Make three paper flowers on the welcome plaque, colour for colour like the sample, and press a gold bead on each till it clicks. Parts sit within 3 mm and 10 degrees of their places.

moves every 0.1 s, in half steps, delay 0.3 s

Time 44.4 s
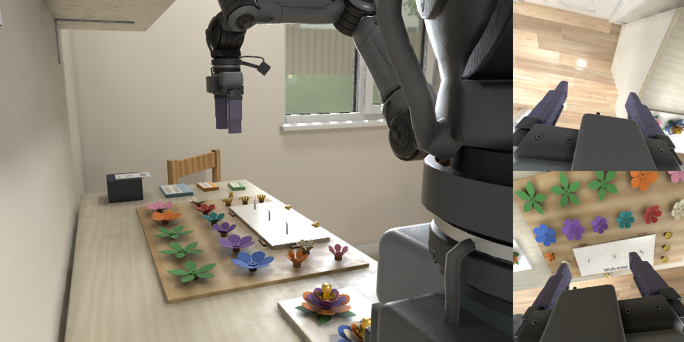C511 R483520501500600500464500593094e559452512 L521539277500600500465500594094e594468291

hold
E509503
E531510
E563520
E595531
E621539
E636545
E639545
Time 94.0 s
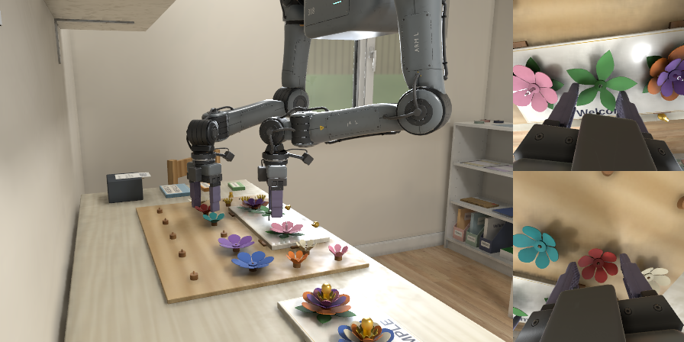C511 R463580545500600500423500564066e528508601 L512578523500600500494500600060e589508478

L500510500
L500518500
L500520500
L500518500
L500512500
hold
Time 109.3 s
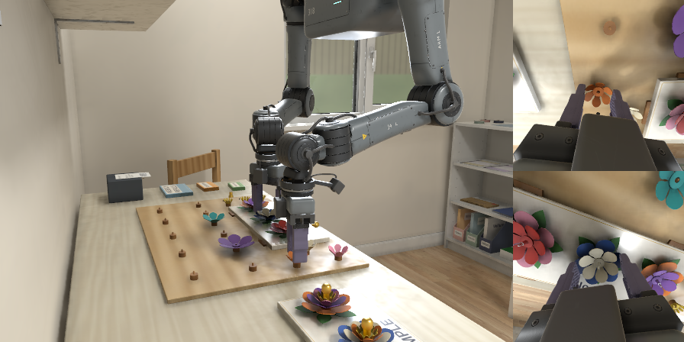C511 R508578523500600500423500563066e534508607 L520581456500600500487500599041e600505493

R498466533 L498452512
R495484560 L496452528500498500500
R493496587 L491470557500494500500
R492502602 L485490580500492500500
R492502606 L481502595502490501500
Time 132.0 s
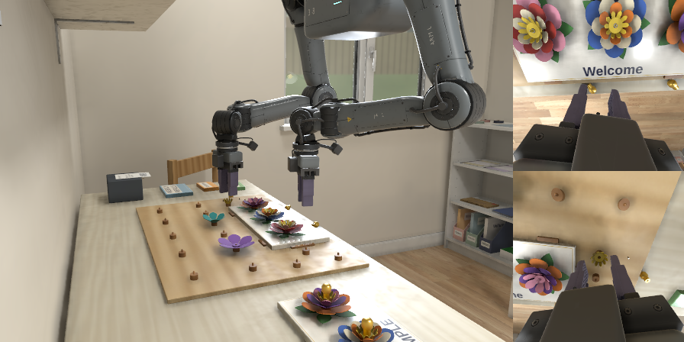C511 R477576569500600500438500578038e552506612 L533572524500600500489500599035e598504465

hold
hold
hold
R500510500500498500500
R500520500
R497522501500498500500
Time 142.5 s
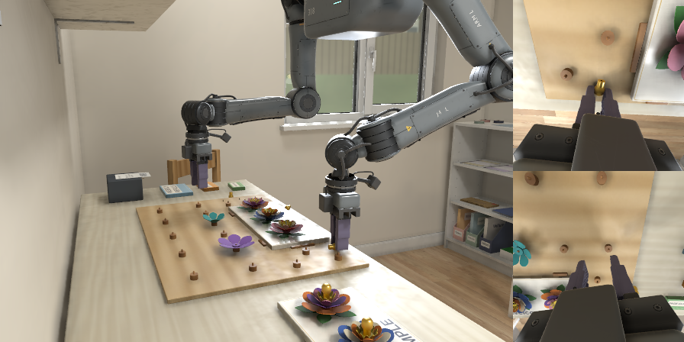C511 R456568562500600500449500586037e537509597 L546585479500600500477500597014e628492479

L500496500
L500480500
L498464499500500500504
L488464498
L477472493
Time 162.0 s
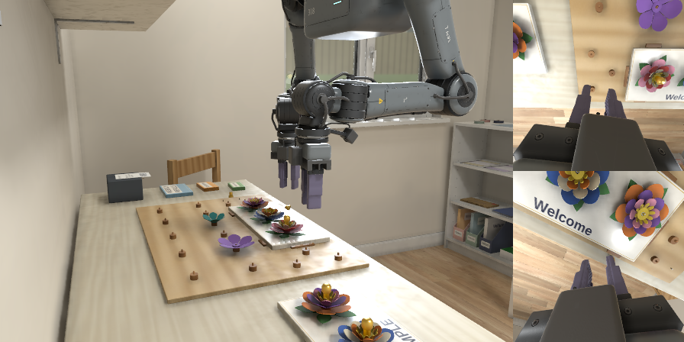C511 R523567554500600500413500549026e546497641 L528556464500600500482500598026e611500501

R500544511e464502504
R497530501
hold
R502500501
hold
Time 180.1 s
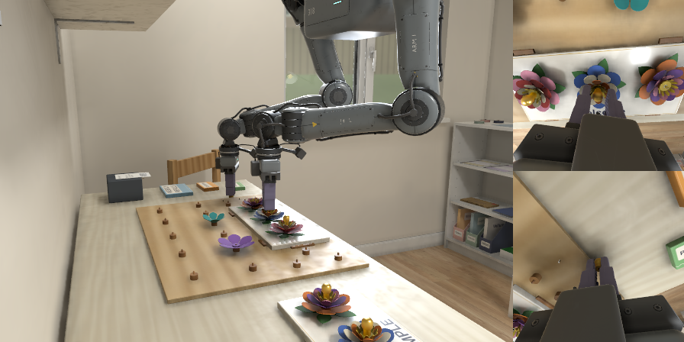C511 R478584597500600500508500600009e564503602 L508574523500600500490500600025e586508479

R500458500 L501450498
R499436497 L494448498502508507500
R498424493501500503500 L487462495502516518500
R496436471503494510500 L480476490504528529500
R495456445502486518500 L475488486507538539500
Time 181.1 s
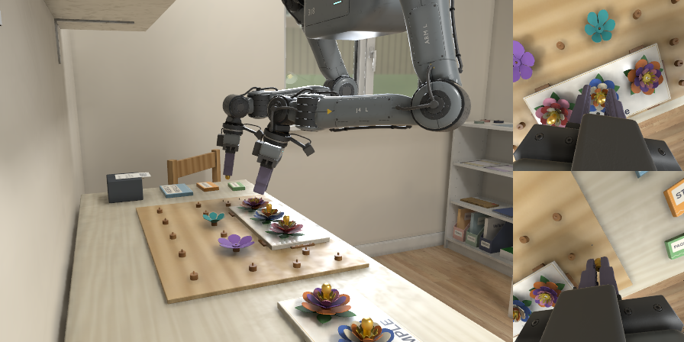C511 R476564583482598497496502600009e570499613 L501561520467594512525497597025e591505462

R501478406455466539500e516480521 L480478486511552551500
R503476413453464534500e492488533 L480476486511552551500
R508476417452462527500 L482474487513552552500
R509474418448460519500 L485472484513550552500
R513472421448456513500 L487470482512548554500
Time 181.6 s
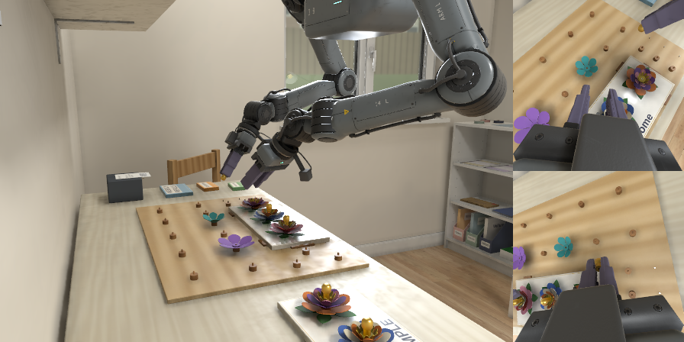C511 R476558556453577456460526588009e572492631 L494556517442569543567511574028e593494439

R515470427451452505500 L490468481514548554500
R515470431452450497500 L491466479516546555500
R516470434455448489500 L492464476516544555500
R518468436460448487500 L497462475516542553500
R520464437463446484500 L498464476517534545500
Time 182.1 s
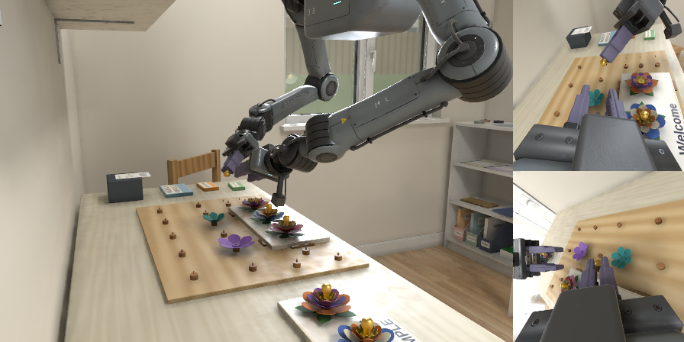C511 R480551535473540413428551546009e558495638 L491548512445532577581543540028e588487427

R521464439467446481500 L500472478515524533500
R517468449475452482500 L500484489508512518500
R513474460482464487500
R508486479490480492500
R503494493 L500500500500500500500
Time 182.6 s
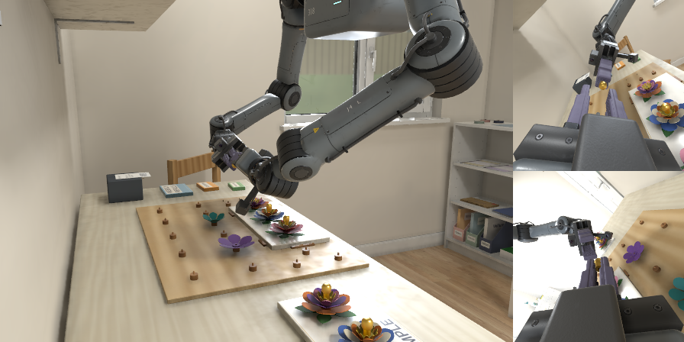C511 R486542517522507403428569488009e525502630 L490539505464501593567570525028e574484424

hold
R500500500
hold
hold
L498502516
L492504531
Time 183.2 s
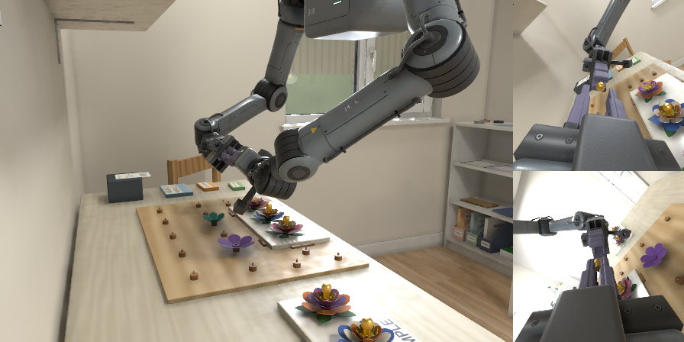C511 R487539513535500406434571475009e512502622 L490539505465500594566571525028e573484424

L491504535
L490502526
L495500513
hold
hold
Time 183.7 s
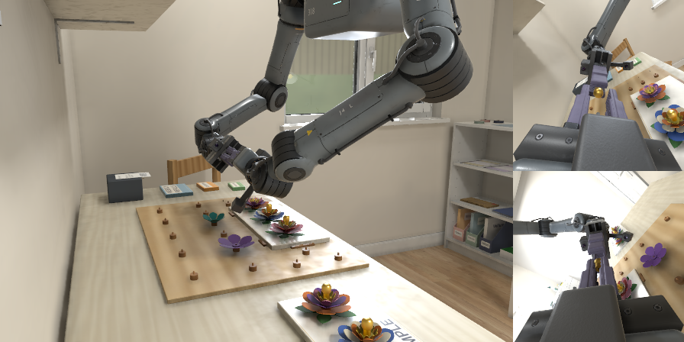C511 R487539513535500406434571475009e512502622 L488540511465500594566571525028e572486426

L500500500500500500471
hold
hold
hold
hold
hold
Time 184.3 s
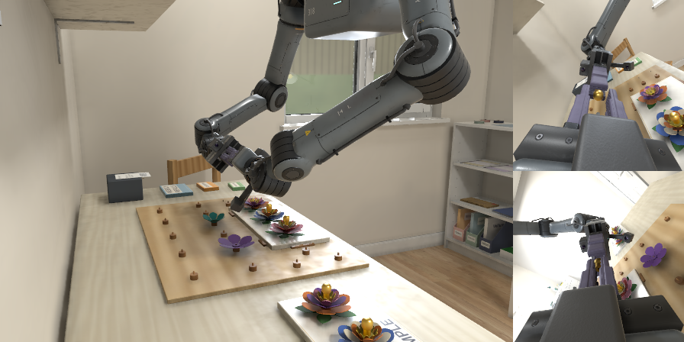C511 R487539513535500406434571475009e512502622 L488540512465500594566571525022e571487427

R500500500500500500517
hold
hold
hold
hold
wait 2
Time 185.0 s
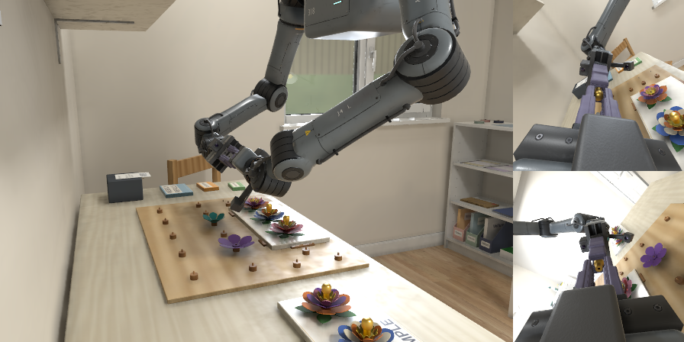C511 R487539513535500406434571475025e512502622 L488540512465500594566571525014e571487427

hold
R490502526 L504504495498498495500
R479504550500502504500 L507510494494494487500
R471512555508518518500 L501518513489486472500
R470518546514530531500 L496524533486480463500
R484514530510522523500e566504525 L501518526492486476500
Re545514483 L499506508496494492500
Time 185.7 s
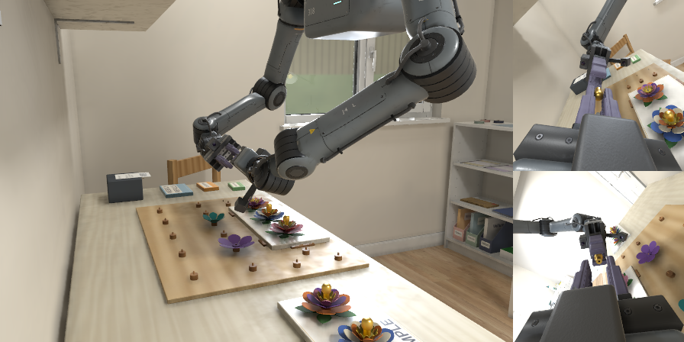C511 R484540520532502405431569478026e511501625 L488541512462506592571566525014e573487426

R496498494e530518464
R498500499502502501540e528516466 L498500499
R490510515510516512540e555508491 L499510519496488482500
R478518530522532527540e587494518 L497524535490472460500
R473520543530540533540e602486525 L500532545487464450500
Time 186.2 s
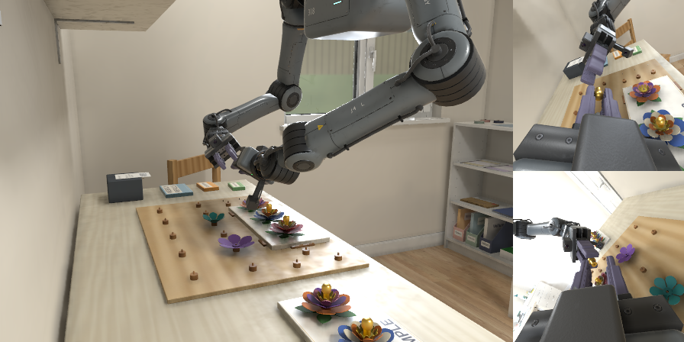C511 R480542525519511402420560492026e525503628 L488544516456517588578557528014e578488428

R468518546533542532540 L499530542487460450500
R465516547536542530533 L497528537489458451500
R469514548540542526500 L502526535489456451500
R469514554544542519500 L506526534488456453500
R469514559549542512500 L507524533488456453500
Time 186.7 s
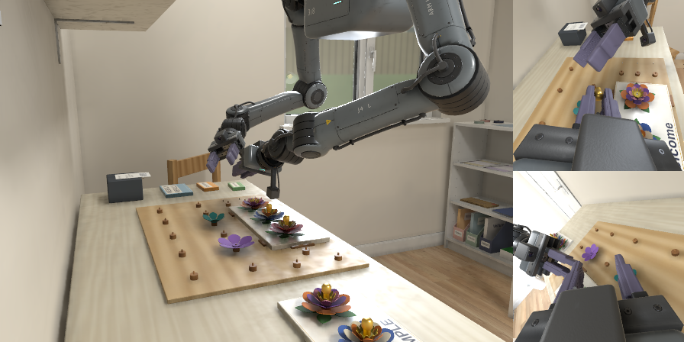C511 R474547535482535408412535530059e547501631 L488551526445544571583528548014e583493434

R472512564551538502500 L507522533490454453500
R475510567552536494500 L510522531489454455500
R476510570551532485500 L512520530487456455500
R482510570550528474500 L515518527488456453500
R481508572547526466500e457526477 L515516529487454455500
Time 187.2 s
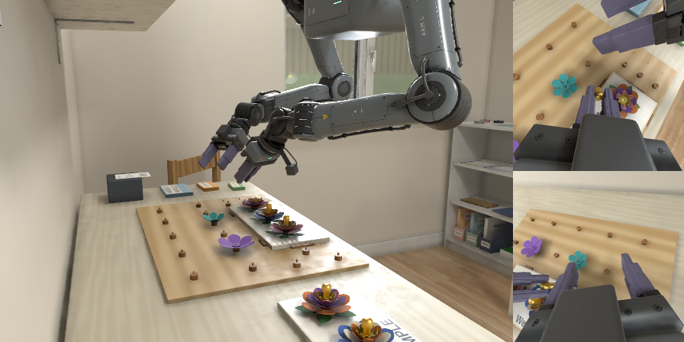C511 R466550551449566444428503569070e568496627 L489557535448575541562500579014e585502451

R483506573541522458500e430532488 L519514529485454454500
R484504577534520451500e429538456 L519510529485456454500
R483502585526516448500 L520508531486456456500
R490502571514512452500 L522512526486460463500
R493500557505508459500 L518516520488468470500
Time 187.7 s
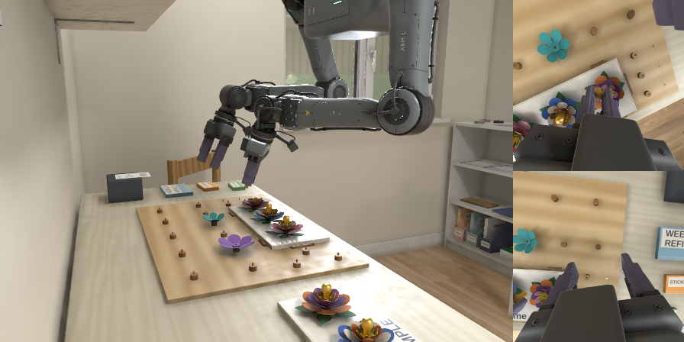C511 R461553572466594490444488582070e563501619 L494562543474596513520492598014e578508475

R496500535501504475500 L512528513493480480500
L504540506
R499502497501500498500 L504534500
hold
hold
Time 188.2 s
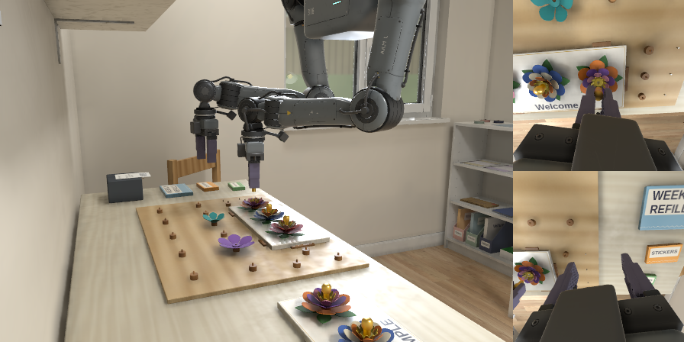C511 R459553588500600500449500586070e549507600 L498567549500600500490500599014e568508491

hold
R500500500
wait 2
L498504499
L497510501
L497510501
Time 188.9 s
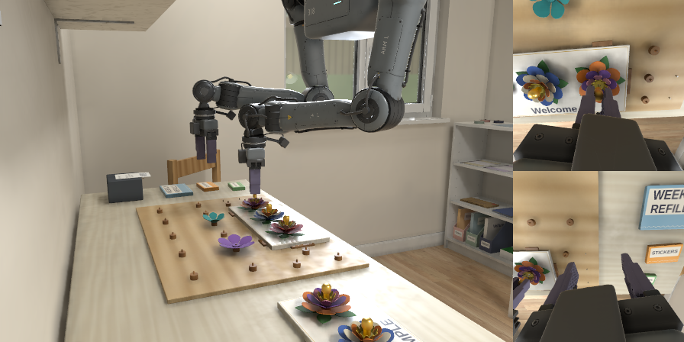C511 R459553587500600500449500586070e549507600 L498570549500600500490500599014e568508492

L500510500
L500510500
L500510500
L500506500
hold
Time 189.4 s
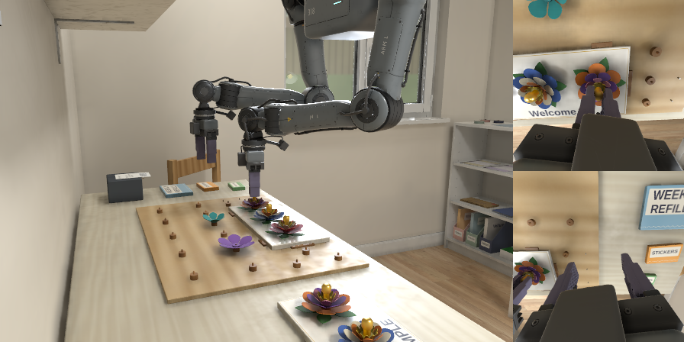C511 R459553587500600500449500586070e549507600 L498573549500600500490500600014e568508492

hold
L500502500
L500500500500500500510
L500500500500500500507
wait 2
L500498500
L500484500
L500474500
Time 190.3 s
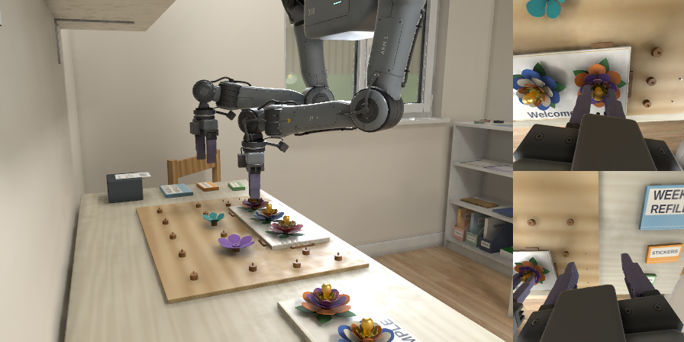C511 R459553587500600500449500586070e549508600 L498573549500600500490500599023e568508493

L500480500
hold
hold
L501502498500500500478
hold
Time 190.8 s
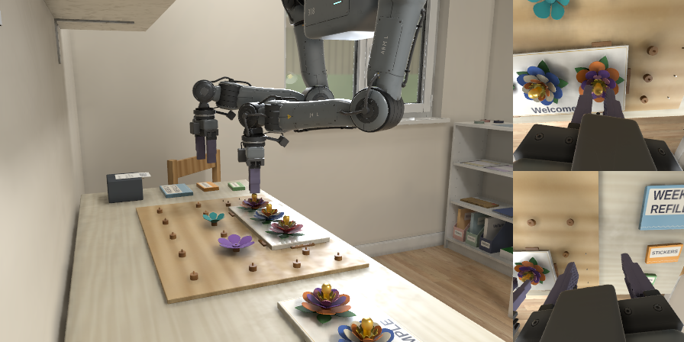C511 R459553587500600500449500586070e549507600 L498569549500600500490500599021e568508492

L500500500
hold
hold
hold
hold
L500506500
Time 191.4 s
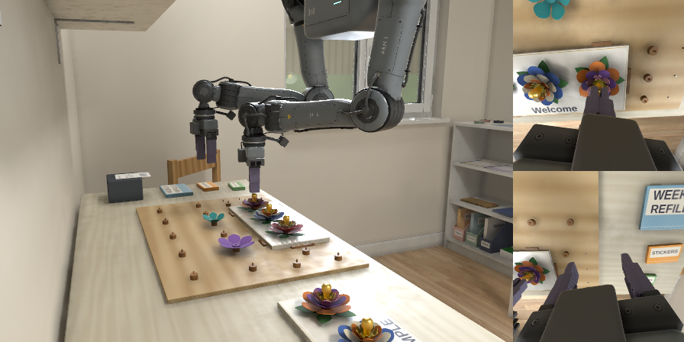C511 R459553587500600500449500586070e549507600 L498570549500600500490500599000e568508492

L500510500
hold
L500502500
hold
hold
L500510500
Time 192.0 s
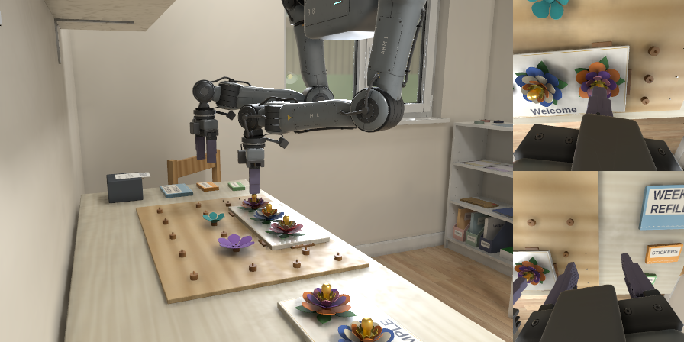C511 R459553587500600500449500586070e549507600 L498571549500600500490500599000e568508492

L500518500
L501524498
L503528497
L503530497
hold
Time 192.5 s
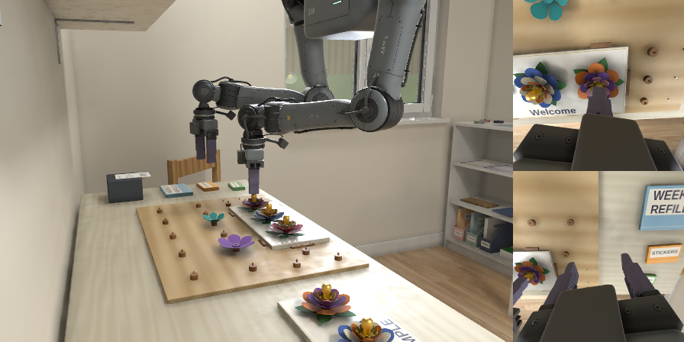C511 R459553587500600500449500586070e549507600 L498571550499600501490499599000e568508492

hold
L503512497
L503498497498500499524
L503494499
hold
L500498500
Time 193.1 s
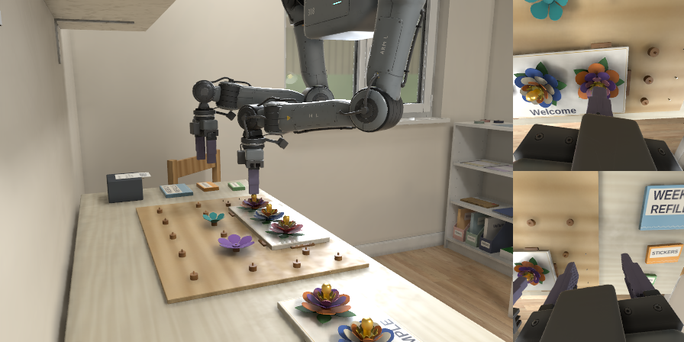C511 R459553587500600500449500586070e549508600 L498571549500600500490500600000e567508492

hold
hold
L500502500
L500514500
L500526500
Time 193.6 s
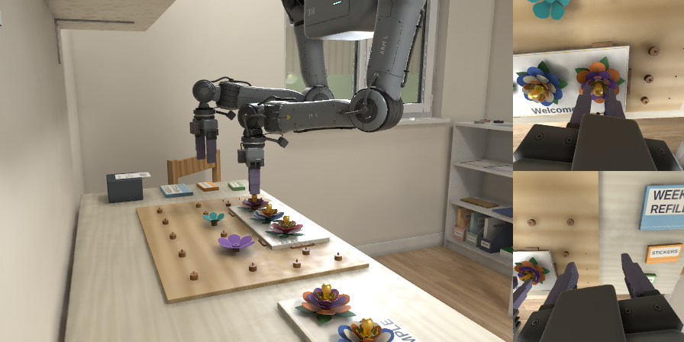C511 R459553587500600500449500586070e549508600 L498570549500600500490500600024e567508492

L500520500
hold
hold
L500500500502500501476
hold
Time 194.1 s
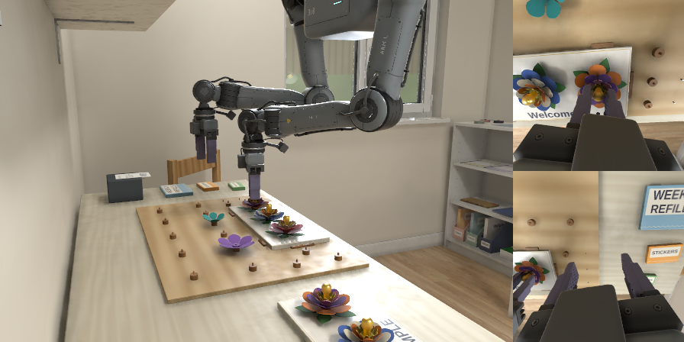C511 R459553587500600500449500586070e549507600 L498574549500600500490500600024e567508493

hold
hold
hold
hold
hold
hold
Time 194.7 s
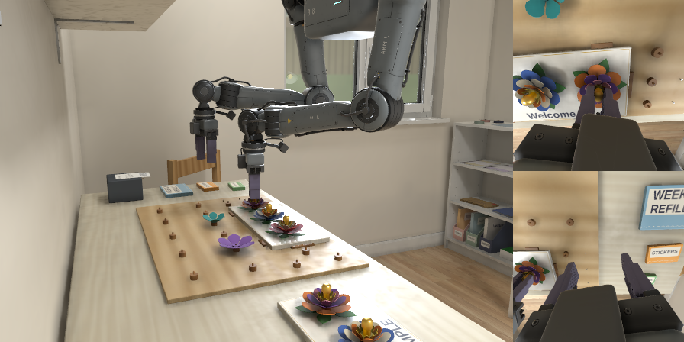C511 R459553587500600500449500586070e549507600 L498574549500600500490500600014e568508493

L500496500
L500494500
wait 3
L500490500
L500480500
L500486500
hold
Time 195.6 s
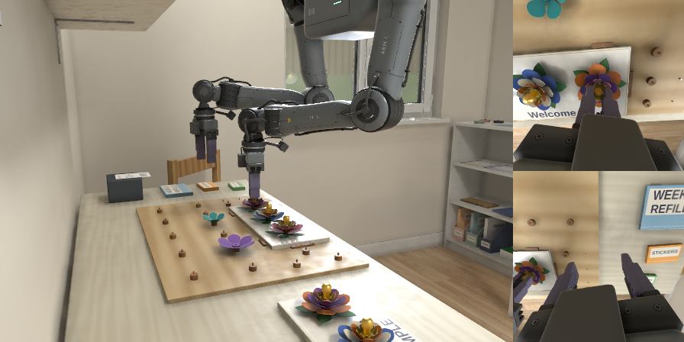C511 R459553587500600500449500586070e549507600 L498573549500600500490500600014e568508493

hold
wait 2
L500506500
L500512500
L500514500
L500514500
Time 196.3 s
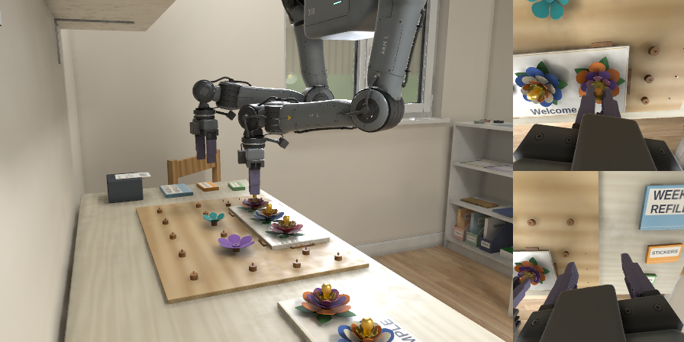C511 R459553587500600500449500586070e549507600 L498571549500600500490500600014e568508492

hold
hold
hold
hold
L500500500498500499510
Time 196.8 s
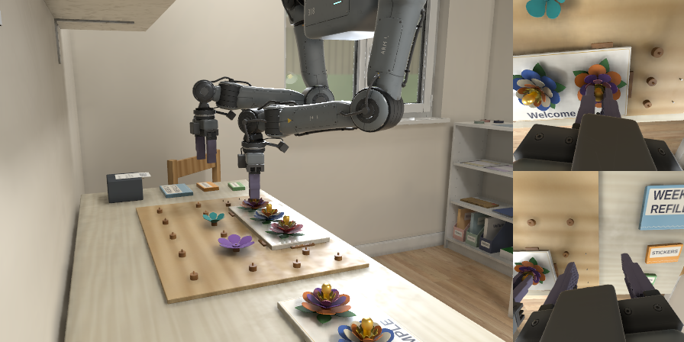C511 R459553587500600500449500586070e549507600 L498574549500600500490500600014e568508493

L500500500498500499507
L500500500500500500500
hold
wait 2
L500496500
L500484500
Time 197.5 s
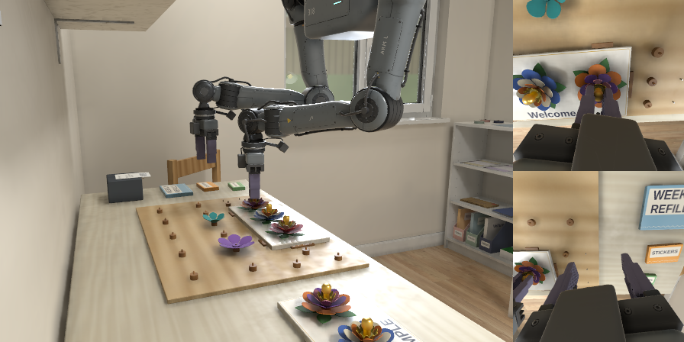C511 R459553587500600500449500586070e549507600 L498574549500600500490500600021e568508493

L500474500
L498482499
hold
L500500500
L500500500500500500478
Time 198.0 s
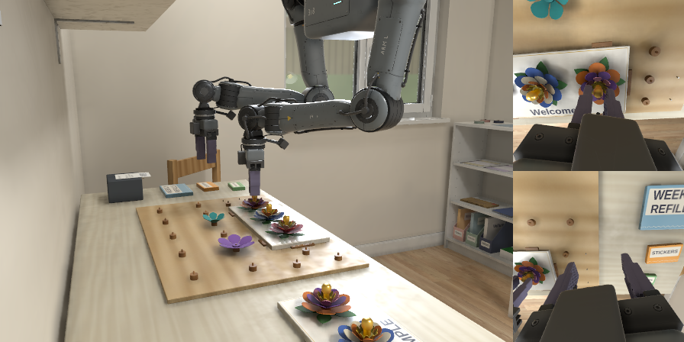C511 R459553587500600500449500586070e549507600 L498570549500600500490500600021e568508492

hold
hold
hold
hold
hold
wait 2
